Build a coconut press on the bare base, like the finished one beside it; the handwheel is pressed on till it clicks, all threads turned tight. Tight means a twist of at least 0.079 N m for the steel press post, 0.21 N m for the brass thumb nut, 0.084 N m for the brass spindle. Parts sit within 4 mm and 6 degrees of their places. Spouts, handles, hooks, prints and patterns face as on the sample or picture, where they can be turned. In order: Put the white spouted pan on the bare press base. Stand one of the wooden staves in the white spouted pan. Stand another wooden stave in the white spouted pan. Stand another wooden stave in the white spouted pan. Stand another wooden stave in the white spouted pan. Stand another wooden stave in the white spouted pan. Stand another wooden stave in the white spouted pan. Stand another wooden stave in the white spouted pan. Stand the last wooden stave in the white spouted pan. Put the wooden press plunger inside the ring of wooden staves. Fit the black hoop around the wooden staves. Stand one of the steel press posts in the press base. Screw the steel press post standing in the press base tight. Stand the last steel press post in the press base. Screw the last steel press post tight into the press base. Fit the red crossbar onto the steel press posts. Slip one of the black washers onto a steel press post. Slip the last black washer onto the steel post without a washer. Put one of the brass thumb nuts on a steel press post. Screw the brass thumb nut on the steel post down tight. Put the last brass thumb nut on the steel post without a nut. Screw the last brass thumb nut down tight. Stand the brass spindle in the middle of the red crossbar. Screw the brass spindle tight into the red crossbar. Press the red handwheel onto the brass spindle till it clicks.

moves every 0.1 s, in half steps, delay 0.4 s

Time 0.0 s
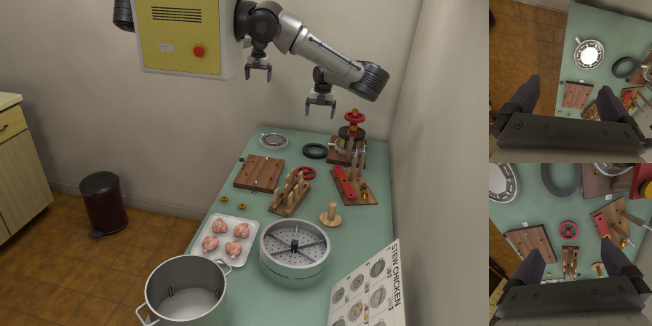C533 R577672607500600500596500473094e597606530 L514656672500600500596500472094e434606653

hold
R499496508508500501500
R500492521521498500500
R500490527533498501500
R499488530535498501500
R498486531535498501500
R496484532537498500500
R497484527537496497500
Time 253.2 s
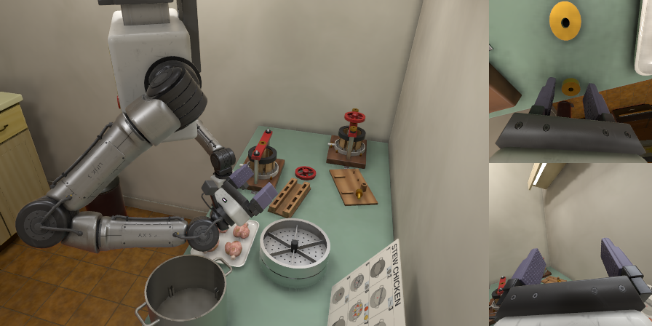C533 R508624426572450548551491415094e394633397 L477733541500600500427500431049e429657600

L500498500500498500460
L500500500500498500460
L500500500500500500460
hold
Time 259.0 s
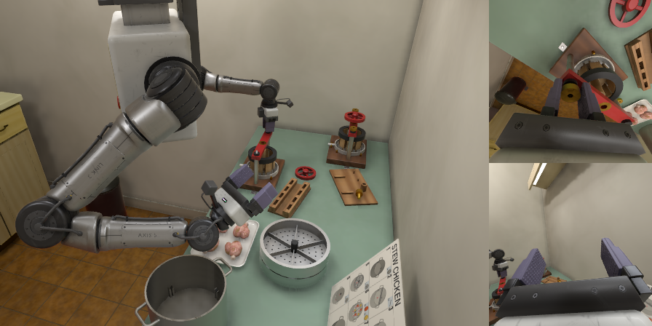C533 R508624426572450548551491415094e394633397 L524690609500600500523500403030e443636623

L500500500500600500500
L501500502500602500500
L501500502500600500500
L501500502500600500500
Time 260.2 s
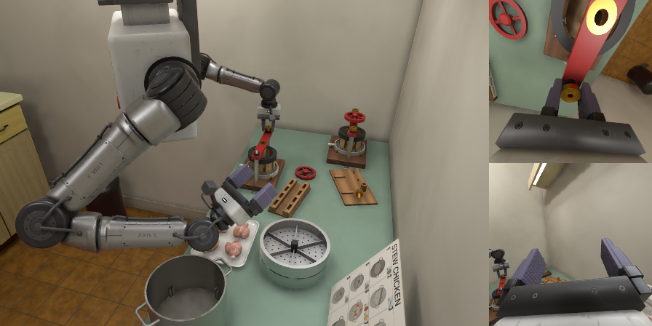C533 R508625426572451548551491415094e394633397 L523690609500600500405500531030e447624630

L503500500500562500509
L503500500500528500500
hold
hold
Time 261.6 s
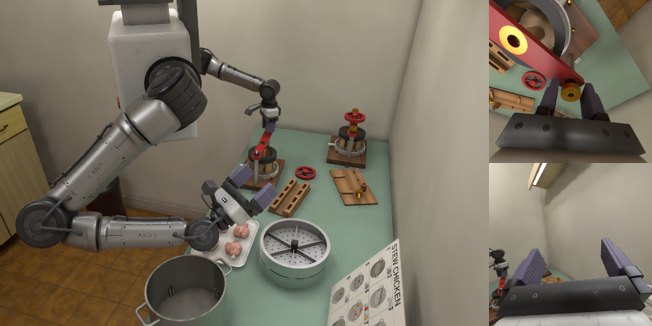C533 R508624426572450548551491415094e394633397 L524690609500600500469500595039e448620631

L500500500500392500500
L502502499500392500500
L500500500500394500500
L500500500500394500500
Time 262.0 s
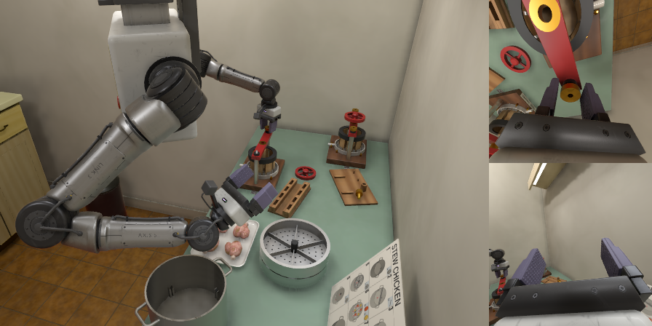C533 R508624426572450548551491415094e394633397 L523690609500600500414500552039e447623630

L500500500500392500500
L500500500500392500500
L500500500500392500500
L500500500500394500500
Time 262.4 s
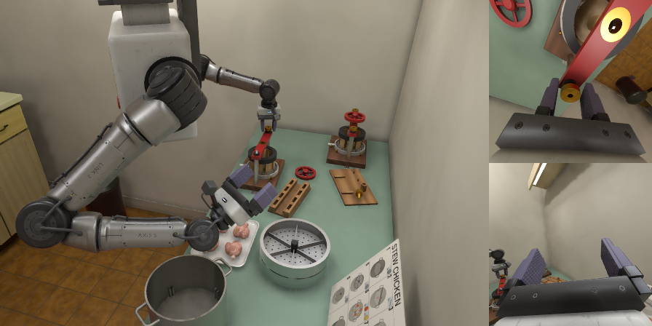C533 R508624426572450548551491415094e394633397 L523690609500600500404500473039e446627628

L500502500500392500500
L500500500500392500500
L500500500500394500500
L500500500500394500500
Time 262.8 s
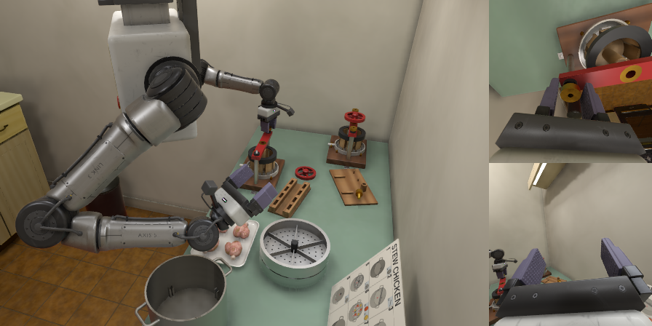C533 R508624426572450548551491415094e394633397 L524690609500600500454500411039e444632626

L500500500500392500500
L500500500500392500500
L499502498500394500500
L500500500500392500500e499528474
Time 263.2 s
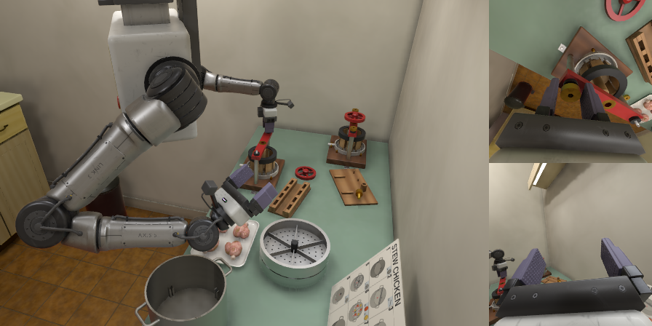C533 R508624426572450548551491415094e394633397 L524690610500600500533500405039e443637622

L500500500500392500500
L500500500500394500500
L500502497501394502500
L502500499501400502493
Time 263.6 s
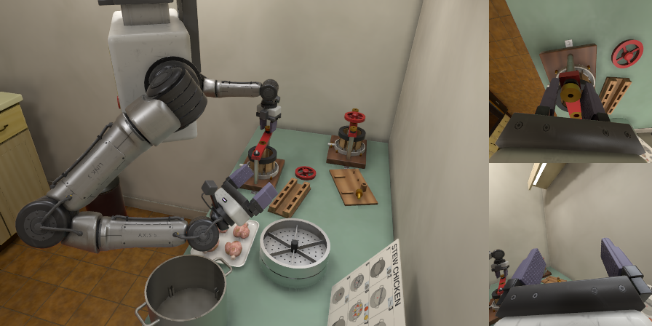C533 R508624426572450548551491415094e394633397 L523690609500600500592500460039e442644616

L500500500500434500500
L498500501500472500493
L500500500500492500493
L502500499500498500493
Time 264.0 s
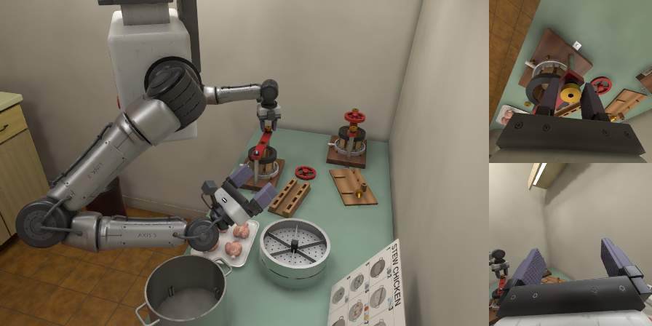C533 R508624425572450548551491415094e394633397 L524690609500600500593500537039e442651608

hold
hold
L500500500500502500493
hold
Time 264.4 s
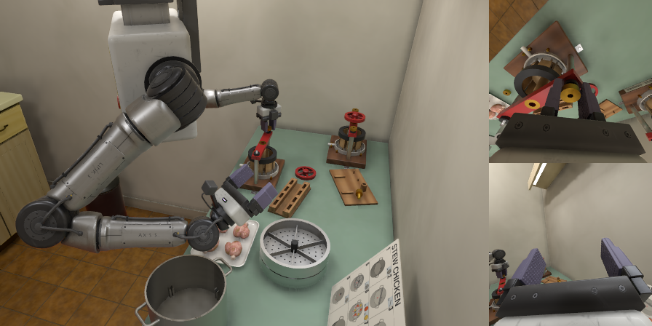C533 R508624426572450548551491415094e394633397 L523690610500600500587500549029e442652606

hold
L502500499500542500500
L502500499500586500500e497468540
L500500500500600500500
L500500500500602500500
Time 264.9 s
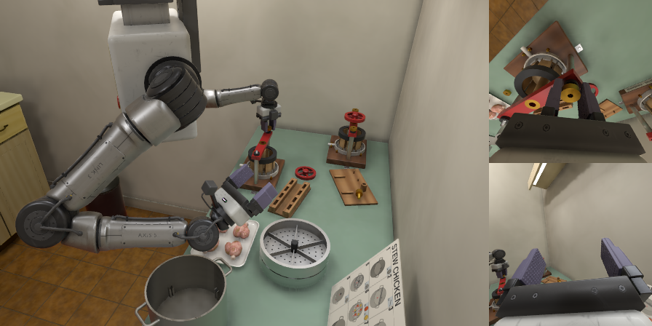C533 R508624426572450548551491415094e394633397 L523690610500600500588500548029e442652607

L500500500500602500500
L500500500500602500500
L499500498500602500500
L499500498500602500500
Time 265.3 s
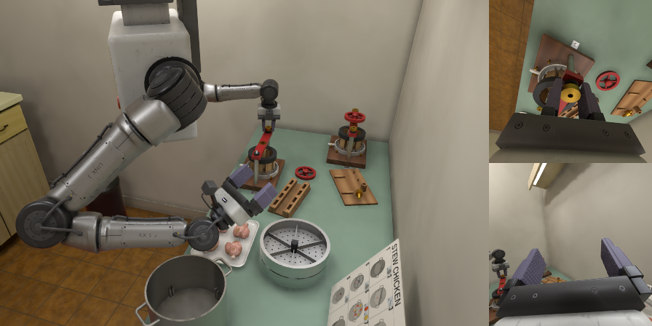C533 R508624426572450548551491415094e394633397 L524690610500600500598500481029e442645615

L500500500500602500500
L500500500500602500500
L500500500500602500500
L500500500500602500500
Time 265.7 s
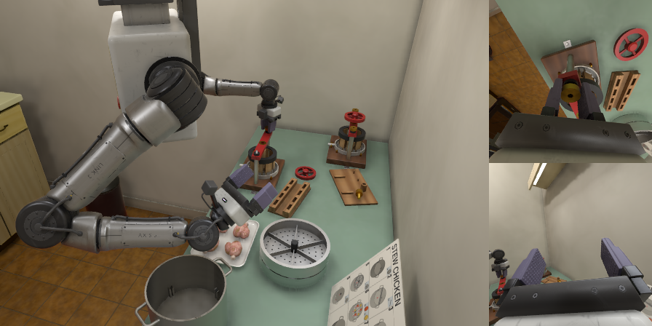C533 R508624426572450548551491415094e394633397 L524690610500600500556500417029e443639621

L500500500500602500500
L500500500500602500500
L500500500500602500500
L500500500500602500500
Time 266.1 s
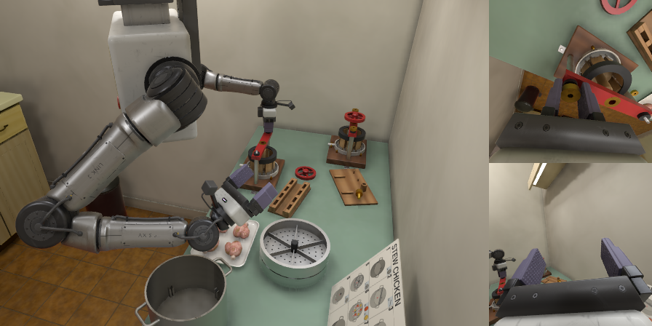C533 R508624426572450548551491415094e394633397 L524690609500600500483500402029e444633625

L500500500500602500500
L500500500500602500500
L500500500500602500500
L500500500500602500500
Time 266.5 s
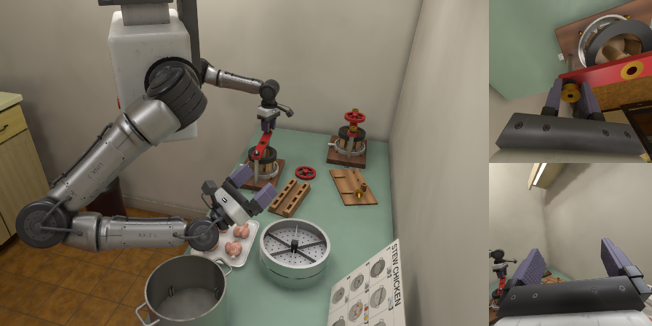C533 R508624426572450548551491415094e394633397 L524690609500600500418500442029e445629627

L500500500500602500500
L500500500500602500500
L500500500500602500500
L500500500500602500500
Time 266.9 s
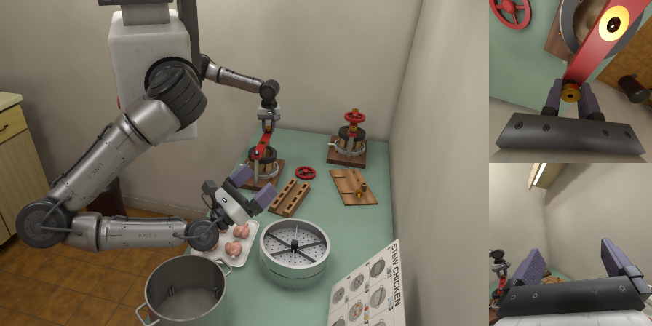C533 R508624426572450548551491415094e394633397 L523690609500600500401500516029e446625629

L500500500500604500500
L500500500500596500510
L500500500500562500500
L500500500500528500500
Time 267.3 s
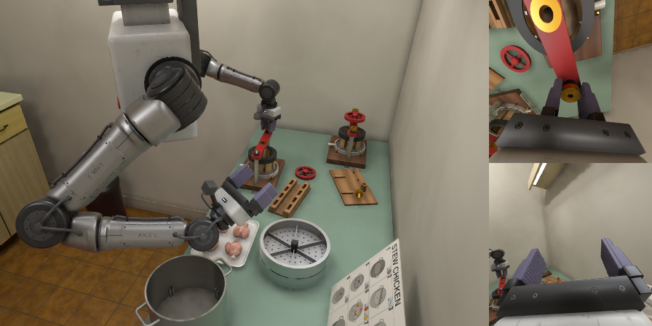C533 R508624426572450548551491415094e394633397 L523690609500600500440500580029e448622631

hold
hold
hold
hold
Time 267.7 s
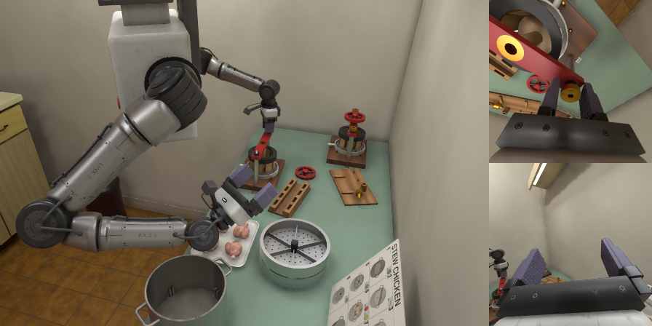C533 R508624426572450548551491415094e394633397 L523690609500600500485500599039e448620632

L500500500500458500500
L500500500500414500500
L500502500500398500500
L500502500500398500500
L500500500500398500500
L502500499500398500500
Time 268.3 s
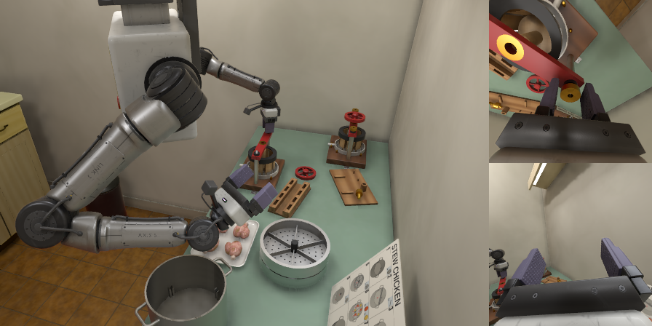C533 R508624426572450548551491415094e394633397 L523690609500600500464500593039e448621631

L500500500501398502500
L500500500501398502500
L500500500500398500500
L500500500500398500500
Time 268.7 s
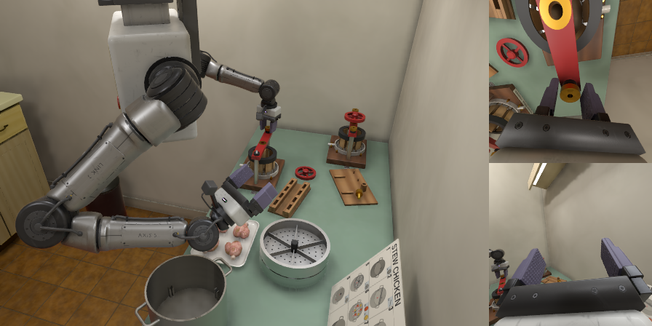C533 R508624426572450548551491415094e394633397 L523690609500600500409500542039e447624630

L500500500500398500500
L500500500500398500500
L500500500500400500500
L500500500500398500500e496514490
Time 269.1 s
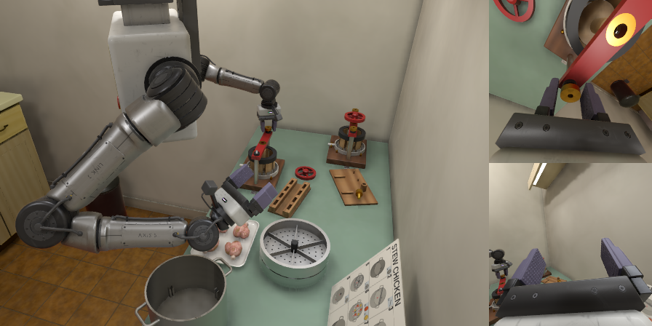C533 R508624426572450548551491415094e394633397 L523690609500600500406500466039e445628628

L500500500500398500500
L500502500500398500500
L499502498500398500500
L500500500500398500500
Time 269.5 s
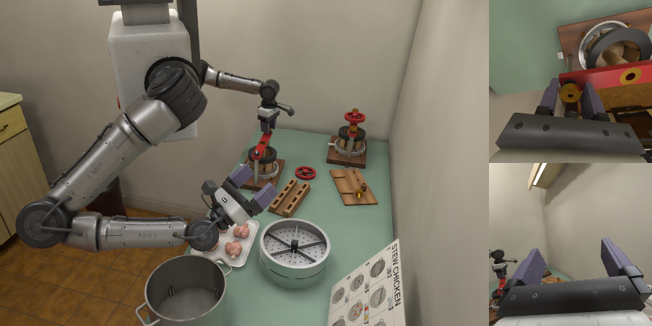C533 R508624426572450548551491415094e394633397 L523690609500600500456500410039e444632625

L500500500501400502500
L500500500500398500500
L500500500500398500500
L500500500500398500500
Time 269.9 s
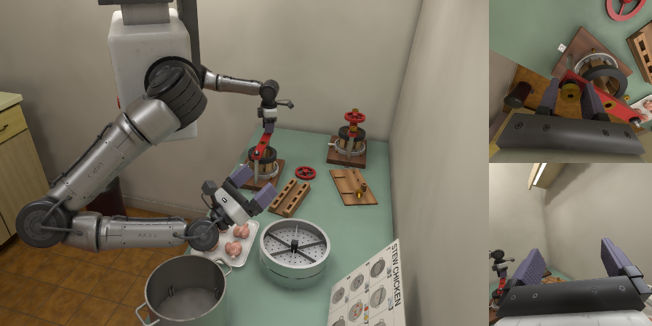C533 R508625426572450548551491415094e394633397 L523690609500600500532500405039e443637622

L502500499500398500500
L500500500500398500500
L500502500501398502500
L500500500501406502493
